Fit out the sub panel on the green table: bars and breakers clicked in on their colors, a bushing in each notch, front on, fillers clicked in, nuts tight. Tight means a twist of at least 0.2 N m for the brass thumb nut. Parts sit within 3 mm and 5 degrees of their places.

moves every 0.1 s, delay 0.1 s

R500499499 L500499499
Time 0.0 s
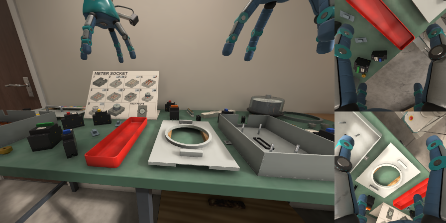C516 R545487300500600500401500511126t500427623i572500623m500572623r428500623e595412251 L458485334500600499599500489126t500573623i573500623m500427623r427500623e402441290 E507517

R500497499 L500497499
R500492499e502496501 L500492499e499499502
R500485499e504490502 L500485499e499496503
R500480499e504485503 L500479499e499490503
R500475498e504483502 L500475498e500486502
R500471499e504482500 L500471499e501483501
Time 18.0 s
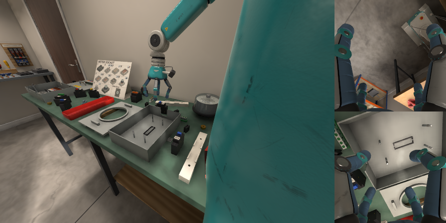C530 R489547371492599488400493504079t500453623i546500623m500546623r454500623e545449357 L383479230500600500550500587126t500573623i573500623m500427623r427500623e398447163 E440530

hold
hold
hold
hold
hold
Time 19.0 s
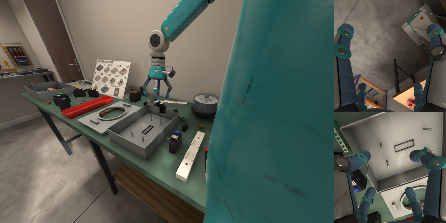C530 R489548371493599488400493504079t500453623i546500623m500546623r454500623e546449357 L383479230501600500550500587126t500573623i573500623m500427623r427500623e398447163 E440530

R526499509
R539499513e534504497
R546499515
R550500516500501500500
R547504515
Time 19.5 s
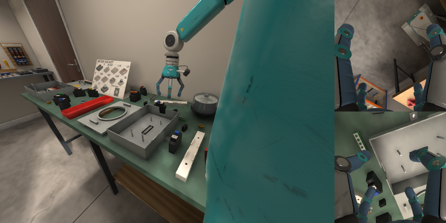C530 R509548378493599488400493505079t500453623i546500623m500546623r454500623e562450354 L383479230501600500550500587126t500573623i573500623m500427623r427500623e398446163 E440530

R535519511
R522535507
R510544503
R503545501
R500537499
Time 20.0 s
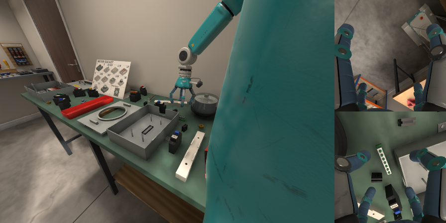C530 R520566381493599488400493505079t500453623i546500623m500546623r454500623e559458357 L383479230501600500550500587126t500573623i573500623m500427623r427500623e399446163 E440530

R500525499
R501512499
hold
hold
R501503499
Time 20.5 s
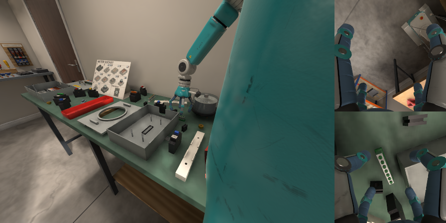C530 R520572382491599488400492505080t500453623i546500623m500547622r454500623e556462358 L383479230501600500550500587126t500573623i573500623m500427623r427500623e398447163 E440530

R501504500t500504500i496500500m500495501r504500500
R503509503499497499500t500505500i495500500m500494501r505500500
R506515506499494500500t500505500
R506519506499494499500t500501500i499500500m500498501r501500500
R501514504t500513497i482500496m500483497r518500496
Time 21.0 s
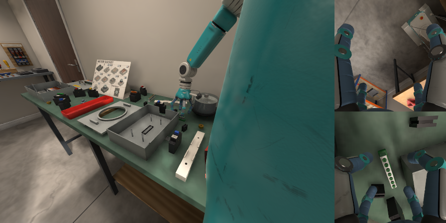C530 R521577383491599486400491499070t500458623i542500623m500542623r458500623e555466358 L383479230501600500550500587126t500573623i573500623m500427623r427500623e398446163 E440530

R501511501t500502500i497500500m500498500r503500500
R501512499t500514497i481500495m500481495r519500495
R501512500500500500500t500496501i506500501m500506501r494500501
R500511500
R500506500
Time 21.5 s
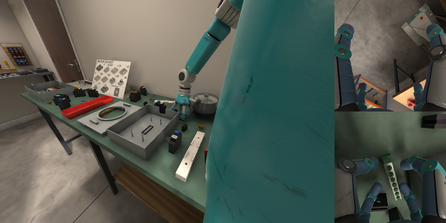C530 R521584384492599486400491498057t500464623i534500622m500534622r466500622e552472359 L383479230501600500550500587126t500573623i573500623m500427623r427500623e399446163 E440530

hold
hold
Rt500499500
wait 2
R501496500t500505500i495500500m500495500r505500500
R501494500
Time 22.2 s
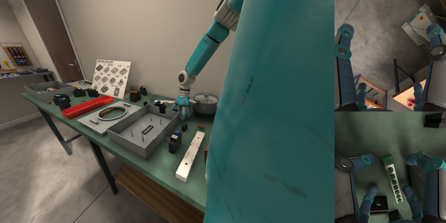C530 R521585384492599486400491498065t500461623i539500623m500539623r461500623e552472359 L383479230501600500550500587126t500573623i573500623m500427623r427500623e399446163 E440530

R501495499
R500497499t500505500i495500500m500495500r505500500
Rt500505500i495500500m500495500r505500500
Rt500505500i495500500m500495500r505500500
Rt500505500i495500500m500495500r505500500
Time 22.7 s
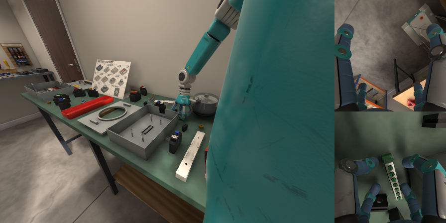C530 R521584384492599486400491498049t500469623i531500623m500532623r469500623e552471359 L383479230501600500550500587126t500573623i573500623m500427623r427500623e399446163 E440530

Rt500505500i495500500m500495500r505500500
Rt500505500i495500500m500495500r505500500
Rt500505500i495500500m500495500r505500500
Rt500505500i495500500m500495500r505500500
Rt500505500i495500500m500495500r505500500
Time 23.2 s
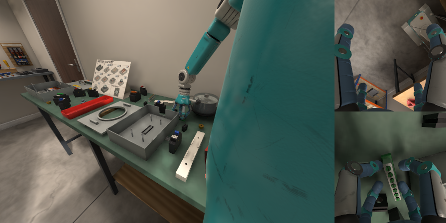C530 R521584384492599486400491498035t500477623i525500623m500525623r475500623e552471359 L383479230501600500550500587126t500573623i573500623m500427623r427500623e399446163 E440530

Rt500505500i495500500m500495500r505500500
Rt500505500i495500500m500495500r505500500
Rt500505500i495500500m500495500r505500500
Rt500505500i495500500m500495500r505500500
Rt500505500i495500500m500494500r505500500
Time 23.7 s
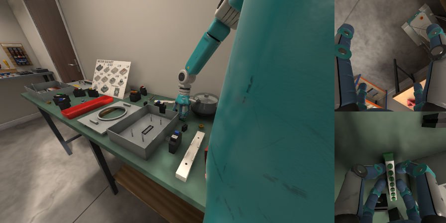C530 R521584384492599486400491498023t500483623i518500623m500520623r482500623e552472359 L383479230501600500550500587126t500573623i573500623m500427623r427500623e399446163 E440530

Rt500501500i495500500m500494500r505500500
Ri500500499m500499500r505500500
Rt500499499i501500499m500500499r503500500
Rt500519489i475500485m500475484r523500485
Rt500533476i458500463m500457462r539500463
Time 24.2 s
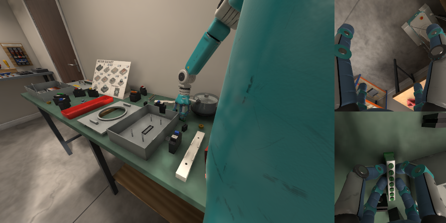C530 R521584384492599486400491498018t500486622i516500622m500517623r486500623e552471359 L383479230501600500550500587126t500573623i573500623m500427623r427500623e399446163 E440530

Rt500538463i453500443m500453442r544500441
R501499500t500536464i455500444m500454444
Rt500535465
Rt500534466
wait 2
R501486500
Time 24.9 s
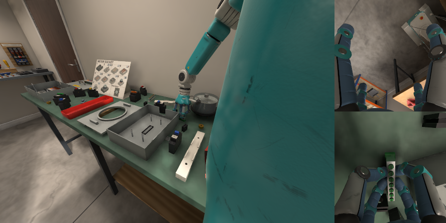C530 R521584384492599486400491498013t500489621i515500622m500515622r487500622e552472359 L383479230501600500550500587126t500573623i573500623m500427623r427500623e399446163 E440530

R501470500
R500456500
R499451498500498500500
R491454495500491500500
R483463492499481500500
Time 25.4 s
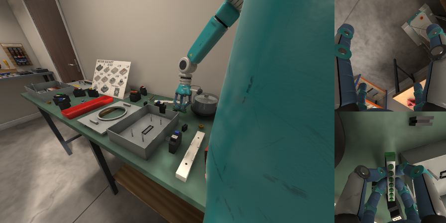C530 R521565383492599486400491495013t500489621i515500622m500515622r487500622e560458356 L383479230501600500550500587126t500573623i573500623m500427623r427500623e398446163 E440530

R475476490499466500500
R470487487499455500500
R467494485499450501500t500534468r543500441
R464497484499449501500
R463499484499449501500
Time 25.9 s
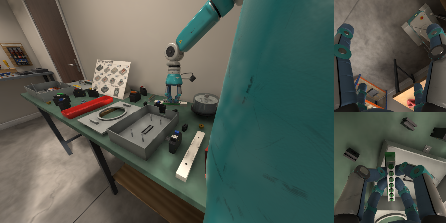C530 R506557377503598482429490430013t500489621i515500622m500515622r487500622e550458358 L383479230501600500550500587126t500573623i573500623m500427623r427500623e399446163 E440530

R463499483499449502500
R464499483499449502500
R464498483499449502500e465505499
R463498483499449503500e466503497
R464498483499449503500e468505496
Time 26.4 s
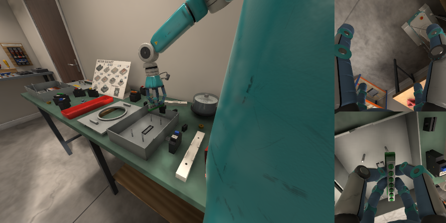C530 R486557368515598489516487402013t500489621i515500622m500515622r487500622e532461358 L383479230501600500550500587126t500573623i573500623m500427623r427500623e398447163 E440530

R465499482499450503500e470506495
R464498482499450504500r543500440e472504494
R464498483499449504500
R465498483499449504500
R466499483499450504500
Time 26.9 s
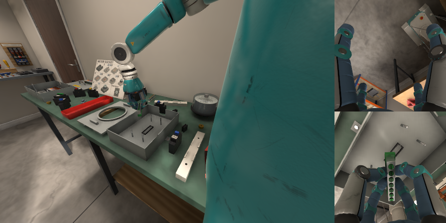C530 R466557360514599501589488457013t500489621i515500622m500515622r487500622e517464355 L383479230501600500550500587126t500573623i573500623m500427623r427500623e399447163 E440530

R468499485499453504500
R475498488499463504500
R483498491499475503500
R492498495500487501500
hold
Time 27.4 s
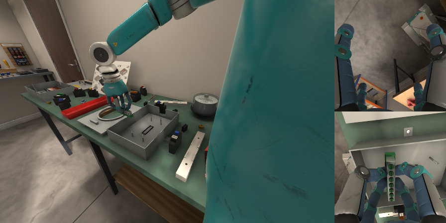C530 R452557354505600506597493522013t500489621i515500622m500515622r487500622e511466352 L383479230501600500550500587126t500573623i573500623m500427623r427500623e399447163 E440530

Rt500534469i455501445r543500439
hold
hold
hold
B502500500
B508500500
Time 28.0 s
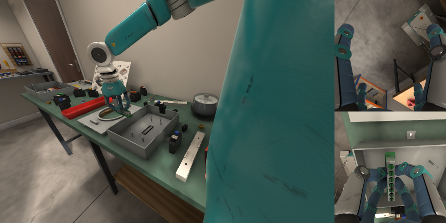C530 R451557354506600507597493523013t500489621i515500622m500515622r487500622e511466352 L383479230501600500550500587126t500573623i573500623m500427623r427500623e399447163 E440530

R500499500 B517500501
B525500501
Ri455501445r543501438 B533500501
B542500502
B549500503
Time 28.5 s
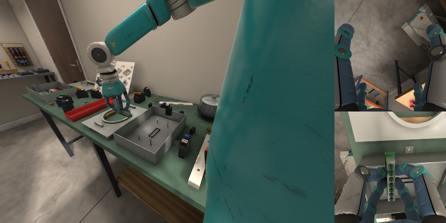C530 R451557354505600507597493523013t500489621i515500622m500515622r487500622e510466352 L383479230501600500550500587126t500573623i573500623m500427623r427500623e398447163 E440530

B555500503
B561501503
B565501503
B568501501
B570501500
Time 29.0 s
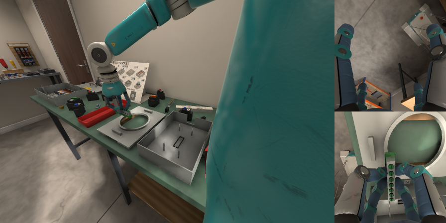C530 R451557354506600507597493523013t500489621i515500622m500515622r487500622e511466352 L383479230501600500550500587126t500573623i573500623m500427623r427500623e399447163 E440530

B571501500
R500499500t500533470i455501445r543501437 B570501499
B569501499
B566501499
B562501499
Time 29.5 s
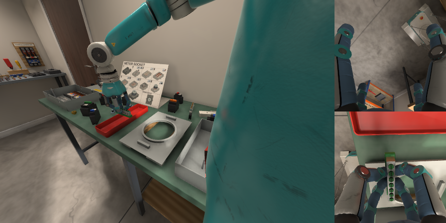C530 R451557354506600507597493523013t500489621i515500622m500515622r487500622e514466350 L383479230501600500550500587126t500573623i573500623m500427623r427500623e402447161 E440530

B557500499
B551500499
B543500499
B536500499
Ri455501445r542501436 B528500498
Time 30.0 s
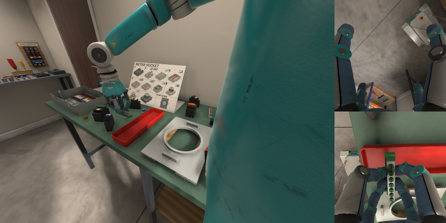C530 R452557354506600506597493523013t500489621i515500622m500515622r487500622e511466352 L383479230501600499550500587126t500573623i573500623m500427623r427500623e399446162 E440530

B519500498
B510500498
B506500499
B509500500
B517500500
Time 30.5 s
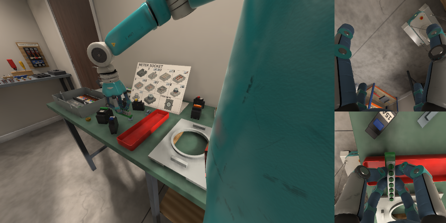C530 R451557354505600507597493523013t500489621i515500622m500515622r487500622e510466353 L383479230501600500550500587126t500573623i573500623m500427623r427500623e398447163 E440530

B525500500
B534500500
B542500500
Rt500533471i455501445m501454444r542501435 B549500499
B555500499
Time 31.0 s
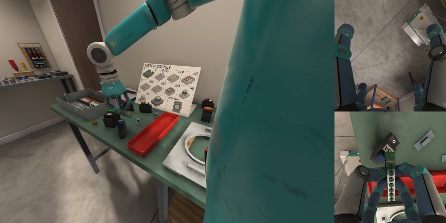C530 R451557354505600507597493523013t500489621i515500622m500515622r487500622e510466352 L383479230501600500550500587126t500573623i573500623m500427623r427500623e398447163 E440530

B561500499
B566500498
B569500498
B570500497
B570500497
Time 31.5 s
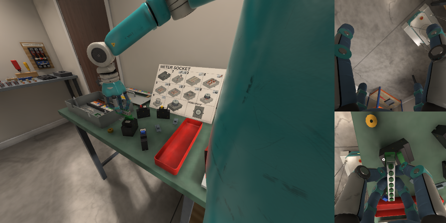C530 R451557354506600507597493523013t500489621i515500622m500515622r487500622e511466352 L383479230501600500550500587126t500573623i573500623m500427623r427500623e399447163 E440530

Rt500533472i455501445r542501435 B570499497
Ri455501445 B568499496
Ri455501445m501454444r542501434 B565499497
Ri455501445m501454444r542501434 B561499499
Ri455501444m501454444r542501434 B556499500
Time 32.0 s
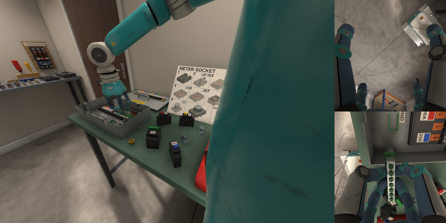C530 R452557354506600507597493523013t500489622i515500622m500515622r487500622e511466352 L383479230501600500550500587126t500573623i573500623m500427623r427500623e399447162 E440530

Ri455501445m501454444r542501434 B549499500
Ri455501445m501454444r542501434 B542499501
Ri455501445m501454444r542501434 B535499502
Ri455501445r542501434 B526499502
Ri455501445r542501434 B517499502
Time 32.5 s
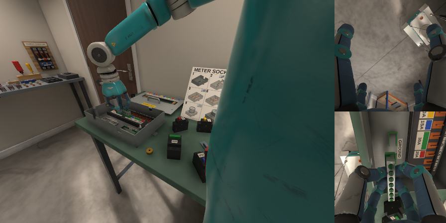C530 R452557354506600506597493523013t500489622i515500622m500515622r487500622e511466352 L383479230501600500550500587126t500573623i573500623m500427623r427500623e399446162 E440530

Rt501532472i455501445r542501434 B508499502
Ri455501445r542501434
Ri455501444m501454444r542501433
Ri455501444m501454444r542501433
Ri455501444m501454444r542501433
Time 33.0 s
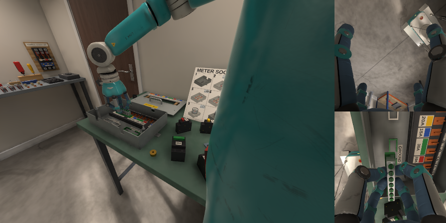C530 R451557354505600507597493523013t500489621i514500622m500515622r487500622e510466352 L383479230501600500550500587126t500573623i573500623m500427623r427500623e398447163 E440530

Ri455501444m501454444r541501433
Ri455501444m501454444r541501433
Ri455501445m501454445r541501433
Ri455501444m501454444r541501433
Rt501532473i455501445m501454444r541501433
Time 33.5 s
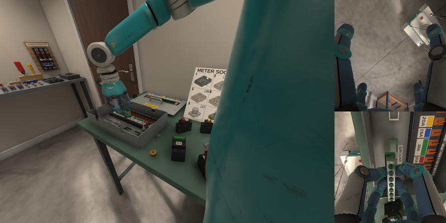C530 R451557354506600507597493523013t500489621i514500622m500515622r487500622e510466352 L383479230501600500550500587126t500573623i573500623m500427623r427500623e398447163 E440530

R501499500i455501445m501454444r541501433 B500500500
R506503503500500501500i455501445m501454444r541501433
R512509508500500502500i455501445m501454444r541501433
R512519508500500502500i455501445r541501433
R508528504i455501445r541501433
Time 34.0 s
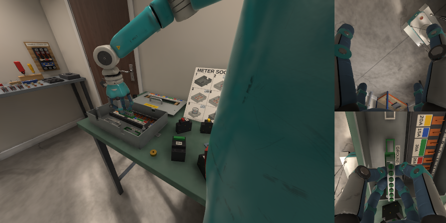C530 R454560356504600507597495523013t500489621i514500622m500515622r487500622e513467353 L383479230501600500550500587126t500573623i573500623m500427623r427500623e398447163 E440530

R503533501i455501445m501454445r541501433
R501533500t501532473i455501444m501454444
R501528500t501532473i455501444m501454444
R501521499t501532473i455501444m501454444
R501511499t501532473i455501444m501454444r541501432
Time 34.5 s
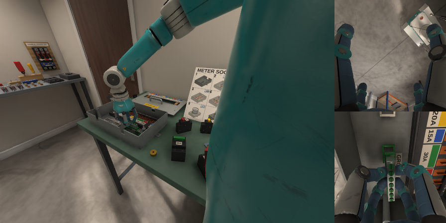C530 R456578357504600506597495523013t500489621i514500622m500515622r487500622e510479351 L383479230501600500550500587126t500573623i573500623m500427623r427500623e399447163 E440530

R500503499t501532473i455502444m501454444r541501432
Ri455502444m501454444r541501432
Ri455502444m501454444r541501432
R501498500i455502444m501454444r541501432
R501501500501501500500i455502444m501454444r541501432
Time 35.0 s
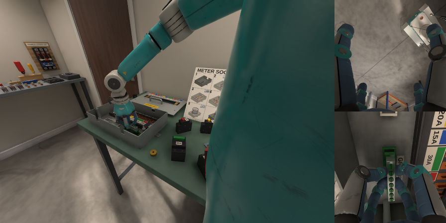C530 R455579357503600507597495523013t500489621i514500622m500515622r487500622e510480351 L383479230501600500550500587126t500573623i573500623m500427623r427500623e399447163 E440530

R501505500i455502444m501454444r541501432
R501508499t501531474i455502445m501454445r541501432
R501509499i455502445m501454445r541501432
R500509500t501531474i455502444m501454444r541501432
R500509500t501531474i455502445m501454444r541501432
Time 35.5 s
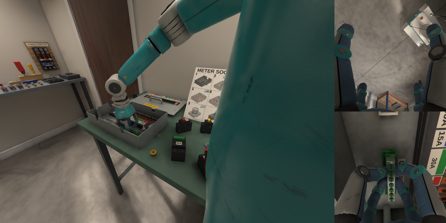C530 R455583357504600508597495522013t500489621i514500622m500515622r487500622e509483350 L383479230501600500550500587126t500573623i573500623m500427623r427500623e398447163 E440530

R501512499t501531474i455502444m501454444r541501432
R501516499t500535465r544500444
R501517500
hold
R501512500
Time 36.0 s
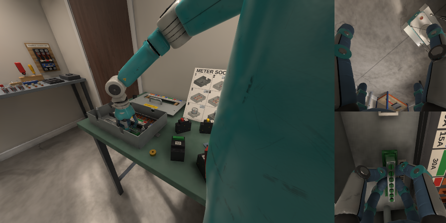C529 R455584358503600508597495522013t500489621i515500622m500515622r487500622e507485351 L383479230501600500550500587126t500573623i573500623m500427623r427500623e398447164 E440530

R501506500
R501501500
R501497500
R501496500
hold
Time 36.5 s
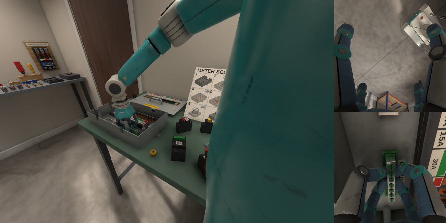C530 R455584357504600507597495522013t500489621i514500622m500515622r487500622e509483350 L383479230501600500550500587126t500573623i573500623m500427623r427500623e399447163 E440530

hold
Rt500524482i465500472m500464471r535500471
Rt500505498i492500497m500492497r507500497
Rt500499500i501500500m500501500r499500500
Rt500498500i502500500m500503500r497500500
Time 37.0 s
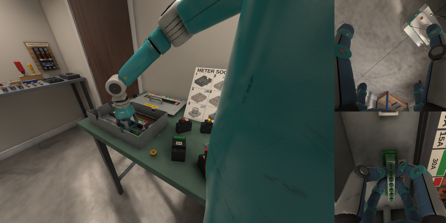C530 R455583357503600507597495522016t500487622i515500623m500516623r486500623e509483350 L383479230501600500550500587126t500573623i573500623m500427623r427500623e399447163 E440530

Rt500497499i503500499m500503499r496500499
Rt500495499i505500499m500505499r494500499
Rt500493500i506500500m500506500r493500500
R501498499t500492501i506500501m500504501r494500501
Rt500496501i503500501
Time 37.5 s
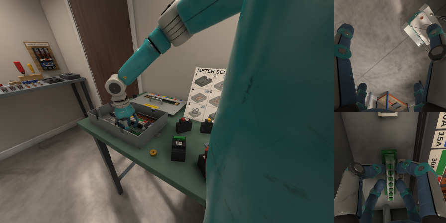C530 R455583357503600508597495522028t500480622i521500622m500522622r480500622e509483350 L383479230501600500550500587126t500573623i573500623m500427623r427500623e399447163 E440530

Ri501500501
Rt500500501
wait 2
R501487499
R501474499
R500461500
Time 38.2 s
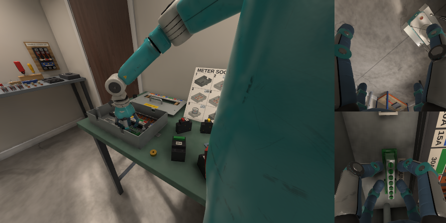C530 R455580357504600507597495522033t500477623i523500623m500523623r477500623e510479351 L383479230501600500550500587126t500573623i573500623m500427623r427500623e399447163 E440530

R501455500e507470506
R501457500
R501466499
R501480499
R501492500
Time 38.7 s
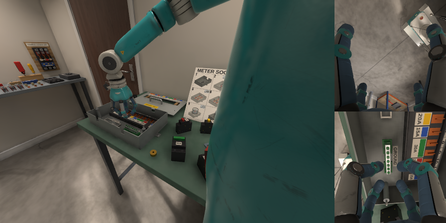C530 R455560357503600507597495522032t500477623i523500623m500523623r477500623e514467354 L383480230501600500550500587126t500573623i573500623m500427623r427500623e398447163 E440530

hold
hold
B497500500
B489500501
B478500501
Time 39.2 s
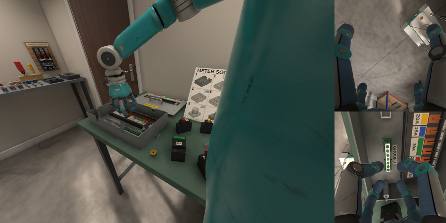C530 R455560357504600507597495522032t500477623i523500623m500523623r477500623e516467353 L383480230501600499550500587126t500573623i573500623m500427623r427500623e400447162 E440530

R504497498501500500500 B467500502
B457500502
B448500503
B441500504
B437500505
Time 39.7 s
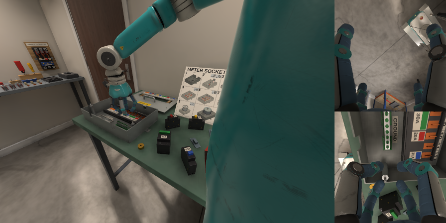C530 R456560357504600508597494522032t500477623i523500623m500523623r477500623e518467352 L383480230501600500550500587126t500573623i573500623m500427623r427500623e402447160 E440530

B435500505
B435500505
B437500506
B442500506
B448501505
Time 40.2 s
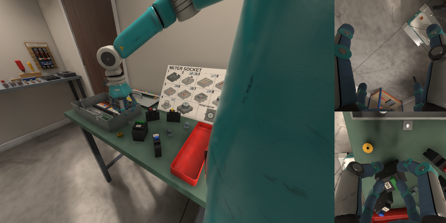C530 R456560357504600508597494522032t500477623i523500623m500523623r477500623e517467352 L383479230501600500550500587126t500573623i573500623m500427623r427500623e401447161 E440530

B457501504
B468501504
B479501505
B490501505
B492501503
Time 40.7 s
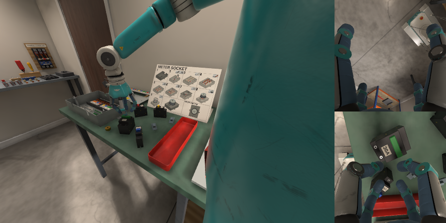C530 R455560357504600508597495522032t500477623i523500623m500523623r477500623e514467354 L383479230501600500550500587126t500573623i573500623m500427623r427500623e398447163 E440530

B484501500
B473501498
B462501498
B452501497
B445500496
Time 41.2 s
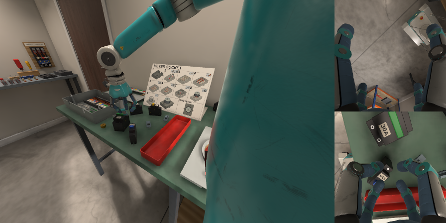C530 R456560357504600508597494522032t500477623i523500623m500523623r477500623e517467352 L383479230501600500550500587126t500573623i573500623m500427623r427500623e401447161 E440530

B439500496
B436500494
B435500493
B436500493
B439500493
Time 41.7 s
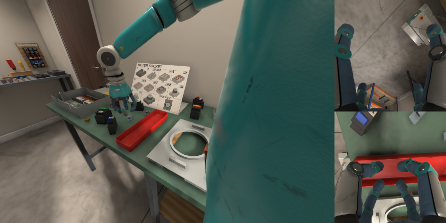C530 R456560357504600508597494522032t500477623i523500623m500523623r477500623e518467352 L383479230501600500550500587126t500573623i573500623m500427623r427500623e401447161 E440530

B445500493
B454500493
B463499494
B474499495
B486499496
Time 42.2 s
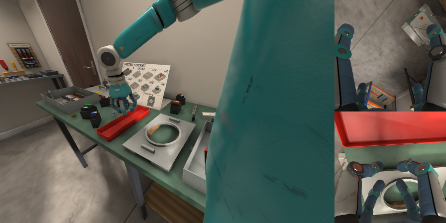C530 R455559357504600508597495522032t500477623i523500623m500523623r477500623e514467354 L383479230501600500550500587126t500573623i573500623m500427623r427500623e398447163 E440530

hold
hold
hold
hold
hold
